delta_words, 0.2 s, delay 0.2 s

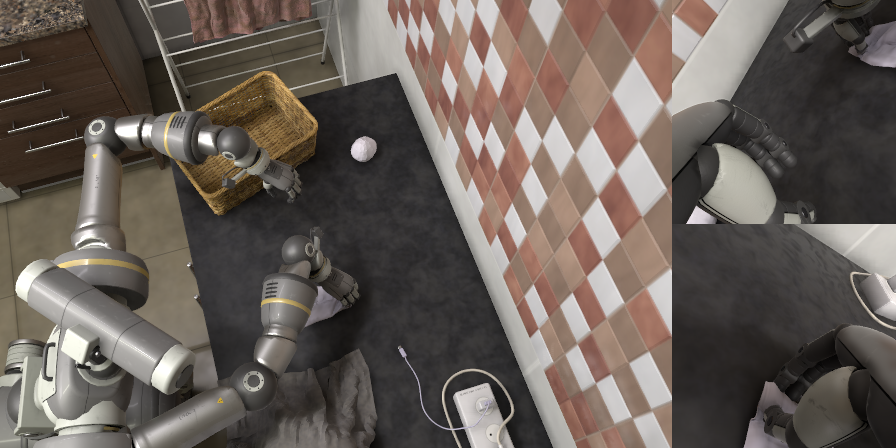R -18 1511 527, 0 100 0, 91 0 -41, 12, tips 14 34 101, 17 57 104, 3 60 104, -10 59 102, -23 61 92. L -160 1396 726, 0 100 0, -96 0 28, 28, tips 13 -19 105, 18 -60 105, 3 -60 105, -10 -60 102, -23 -62 92. Camera 1529, -2 91 42, 100 2 0

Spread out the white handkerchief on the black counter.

R up 33 near 3 ccw 11 open 22t499482504i500505501m500503501r500503500l500503500 L right 0 open 1t500500500i500500500m500500500r500500500l500500500
